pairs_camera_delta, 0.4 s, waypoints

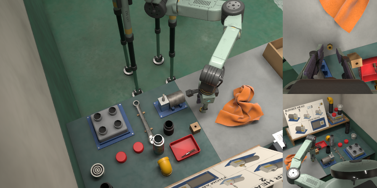R 277 51 1250, 7 49 87, 8 86 -50, 39. Camera 1184, -7 -49 -87

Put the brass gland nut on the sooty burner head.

position x=+3 y=+17 z=+30 rotation rx=-0.1 ry=+0.4 rz=+0.6 grip=-7
